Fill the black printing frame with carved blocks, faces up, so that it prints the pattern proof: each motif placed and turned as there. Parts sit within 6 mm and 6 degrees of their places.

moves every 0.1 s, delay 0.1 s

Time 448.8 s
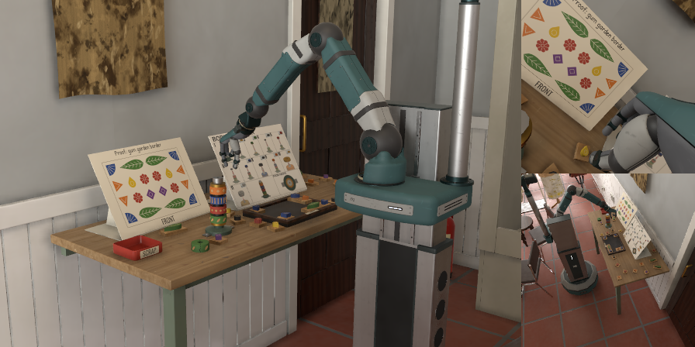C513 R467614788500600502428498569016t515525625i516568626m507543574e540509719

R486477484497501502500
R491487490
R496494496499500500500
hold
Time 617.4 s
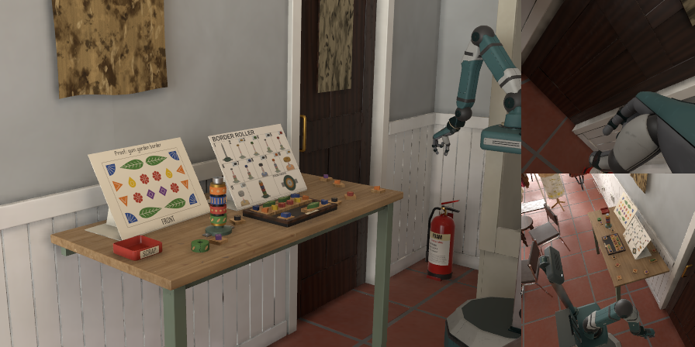C513 R715650999514598515429500570017t515525625i516569625m506543574e741512971

R459500464500485500500
R455500461500483500500
R456500457500483500500
R458500454499483501500
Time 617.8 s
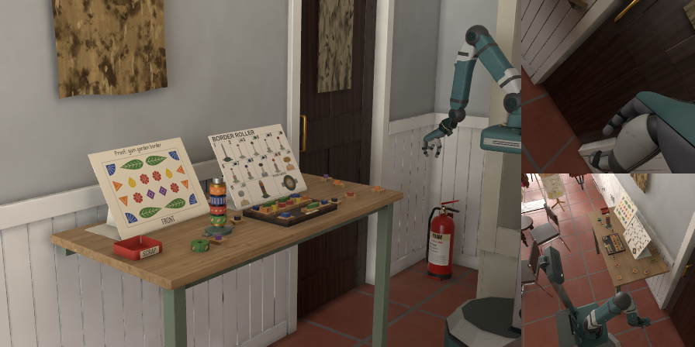C513 R696650994510598518413500549017t515525625i516569625m506543574e730512962

R460500450499483501500
R462500448500482500500
R466500445500482500500
R470500443499483501500
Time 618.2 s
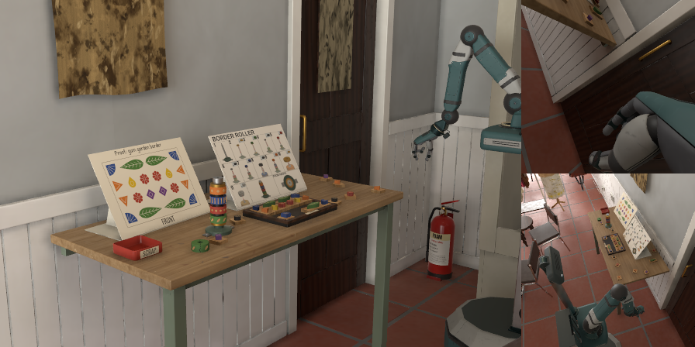C513 R680650974505598520403500525017t515525625i516569625m506543574e721512951

R474500441499483501500
R478500439499482500500
R482500437499482500500
R485500437499482500500
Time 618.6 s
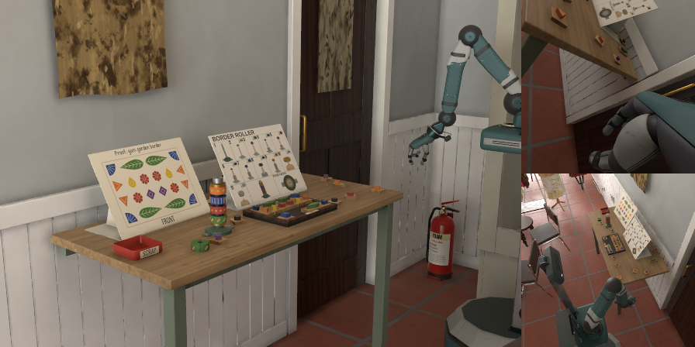C513 R670650949500598521400500499017t515525625i516569625m506543574e716511938

R490500436499482500500
R495500436499482500500
R499500435499483500500
R503500435499483500500
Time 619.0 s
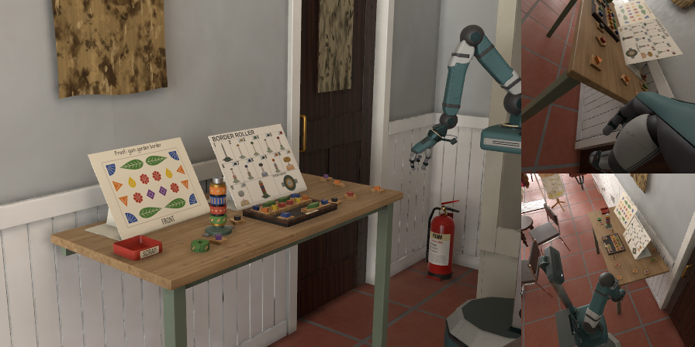C513 R667650926495598520403500476017t515525625i516569625m506543574e714511927

R508500436499482500500
R512500436499482500500
R516501437499482500500
R518501439499483500500
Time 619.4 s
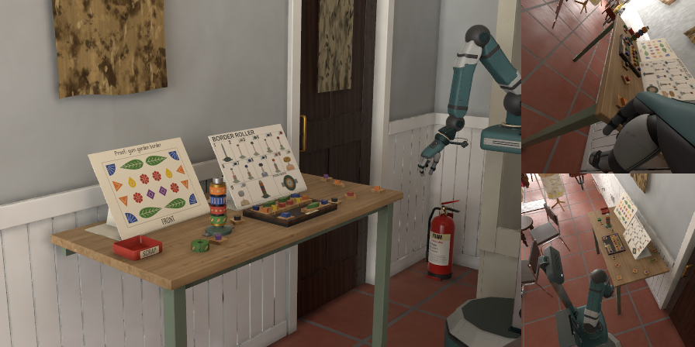C513 R670650900490598518413500451017t515525625i516569625m506543574e715511914

R519500443499484500500
R518500449499486500500
R508500462499490500500
R497500475500495499500
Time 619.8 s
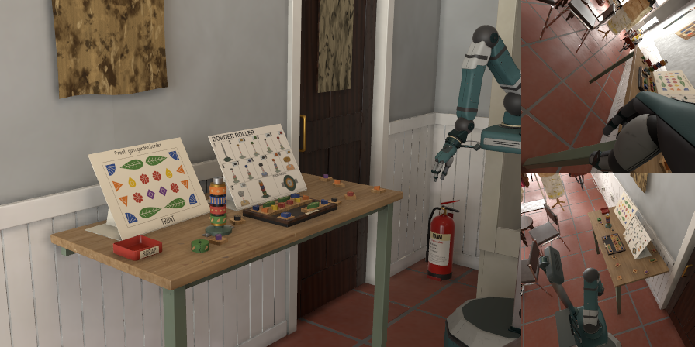C513 R676650877486598515426500432017t515525625i516569625m506543574e719512900

R495500487
hold
R501500498
hold
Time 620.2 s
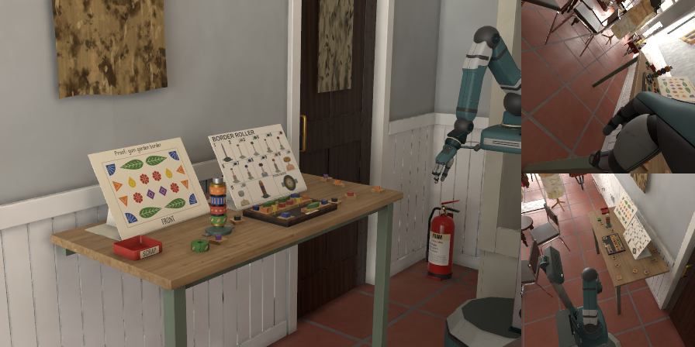C513 R674650874486598515427501431017t515525625i516569625m506543574e719512899

hold
hold
B502500499
B507500499
R500500500 B514500500
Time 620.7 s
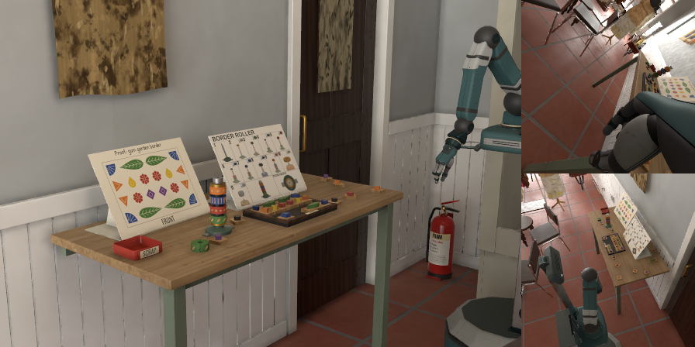C513 R674650874486598515427500431017t515525625i516569625m506543574e719513899

B521500500
B528500500
B535500500
B541500500
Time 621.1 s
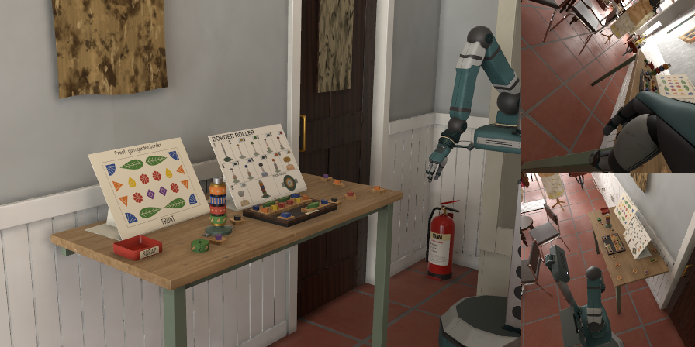C513 R666650881486598515427500431017t515525625i516569625m506543574e710513907

B547500499
B553500499
B557500499
B561500499
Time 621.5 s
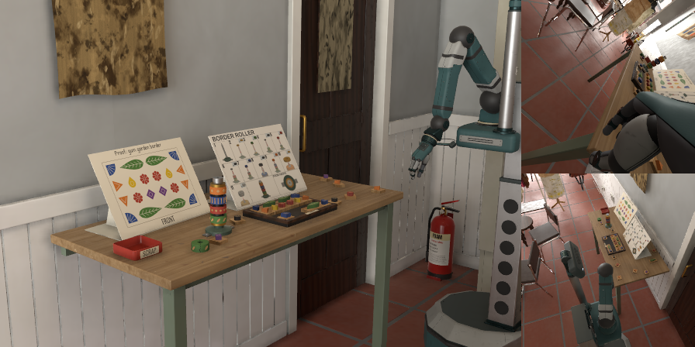C513 R652650893486598515427500431017t515525625i516569625m506543574e697513918

R500500500500500501500 B565500499
B568500500
R500500501500500500500 B569500500
B570500499
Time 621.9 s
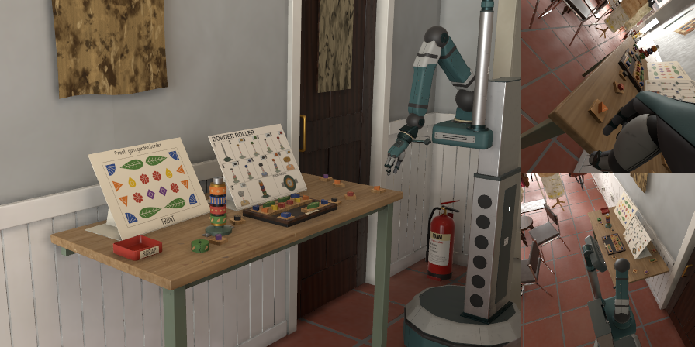C513 R631650912486598515427500431017t515525625i516569625m506543574e676513937

B571500499
B571500499
B570500500
B568500500
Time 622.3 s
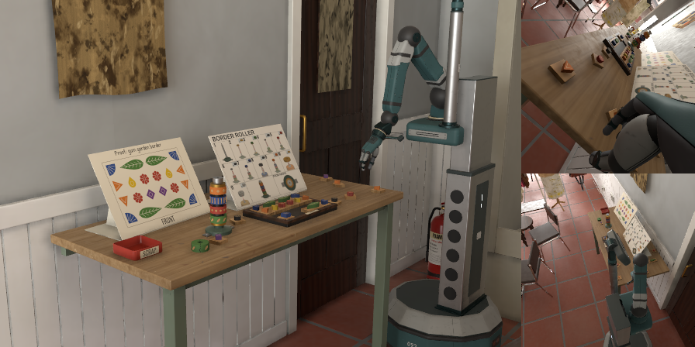C513 R605650936486598515427500432017t515525625i516569625m506543574e647513963

B565500499
B562500499
B558500499
B553500500
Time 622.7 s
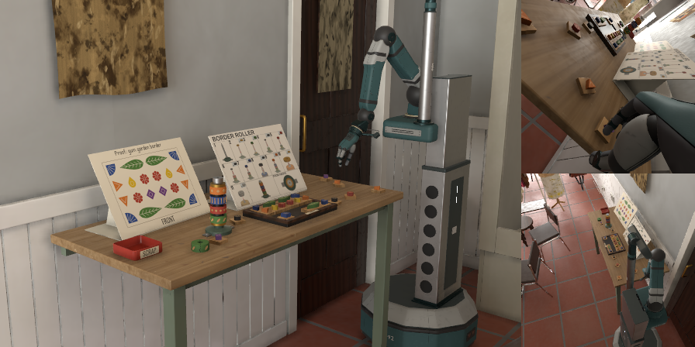C513 R586650952486598515427500432017t515525625i516569625m506543574e631513977

B548500500
B542500500
B536500499
B530500499
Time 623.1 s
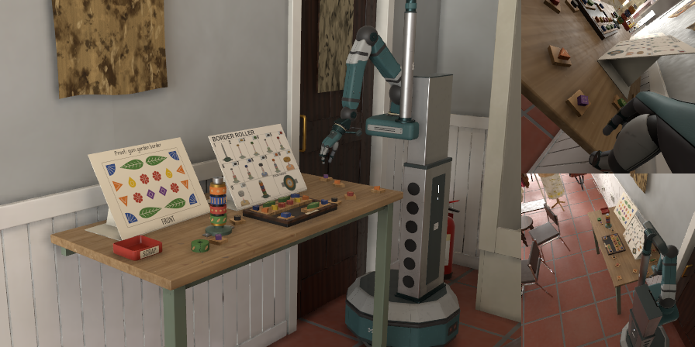C513 R570650967486598515427500432017t515525625i516569625m506543574e615513991

B523500500
B515500500
B508500500
hold
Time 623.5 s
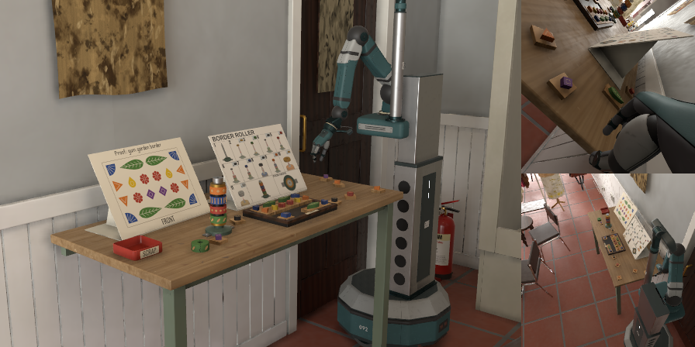C513 R562650974486598515427500432017t515525625i516569625m506543574e607513998

hold
hold
R491500495
R480500489
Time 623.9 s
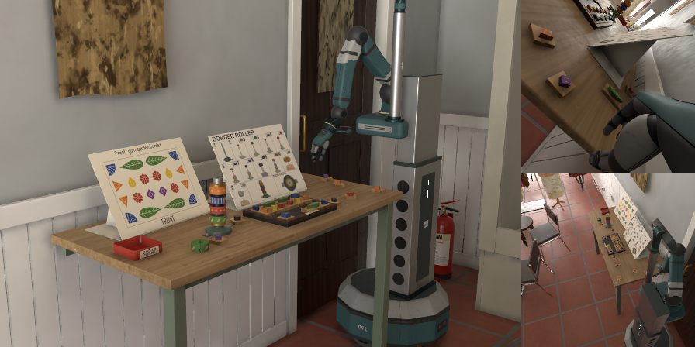C513 R561650974486598515427500432017t515525625i516569625m506543574e607513999

R468500482
R457499476
R449499472
R446499470
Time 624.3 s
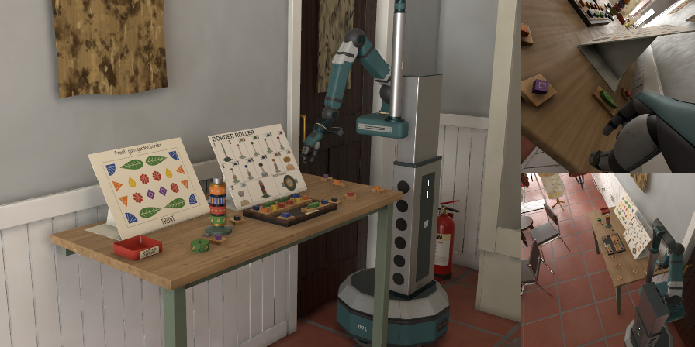C513 R545650965486598515427500432017t515525625i516569625m506543574e601518996

R445499469
R445499469
R445499469
R445499470
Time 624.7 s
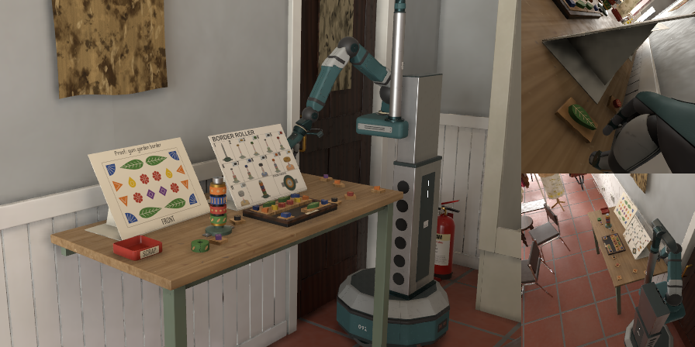C513 R521650952487598515427501432017t515525625i516569625m506543574e593530991

R448499471
R453499473
R464500479
R476500486
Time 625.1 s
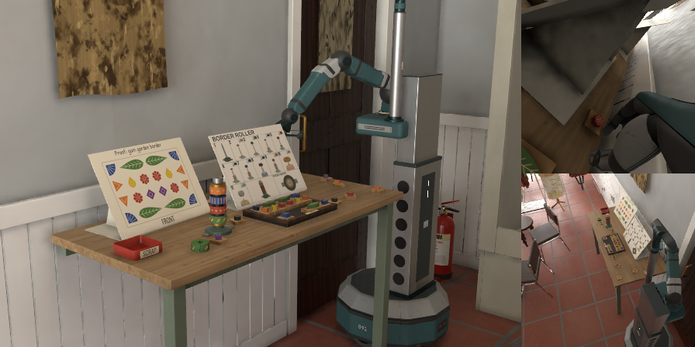C513 R501650942487598515427501432017t515525625i516569625m506543574e587541988

R488499493
hold
hold
hold
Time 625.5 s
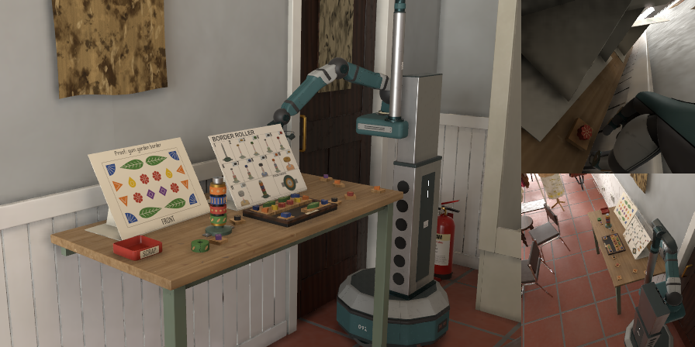C513 R494650938486598515427500432017t515525625i516569625m506543574e584548987

hold
hold
R500500501
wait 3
R498505496t500497500i499503500
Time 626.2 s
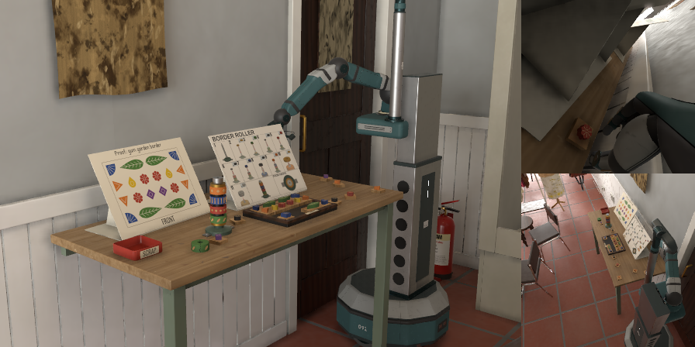C513 R494650938486598515427500432017t515525625i516569625m506543574e584547987

R496510491500499500500
R496512488
R496513488500499500500
R497513492
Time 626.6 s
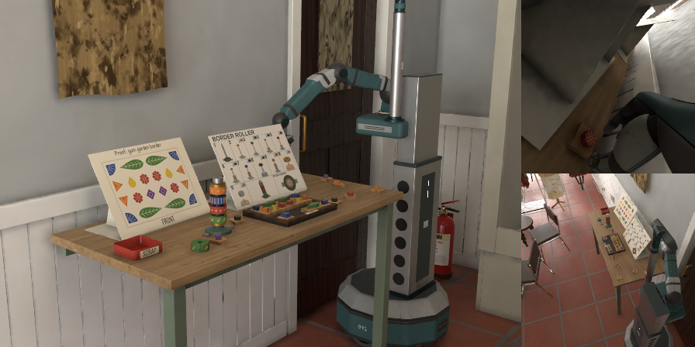C513 R492655934486598515428500431021t515522625i515572625m506543574e583555984

R498512496
R499510498
R501509499
R501507500
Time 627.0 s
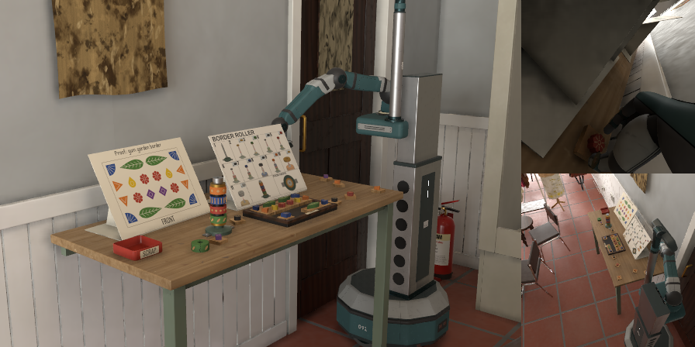C513 R492660932486598514428500431021t515522625i515572625m506543574e582559983

R500505500
R500503500
hold
hold
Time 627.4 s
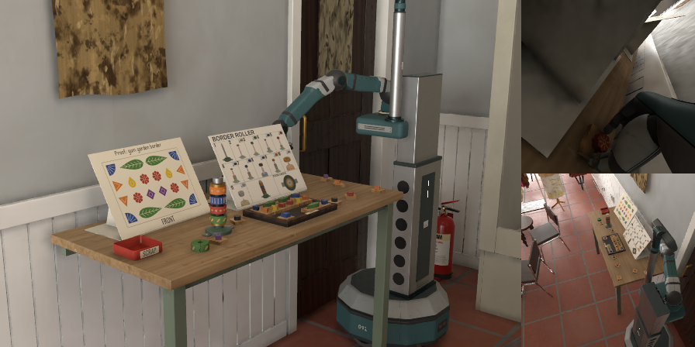C513 R492661932486598514428500431021t515522625i515572625m506543574e581560983

hold
Rt500507500i500495500
hold
Rt500506500i500495500
Rt500506500i500495500
Ri500495500
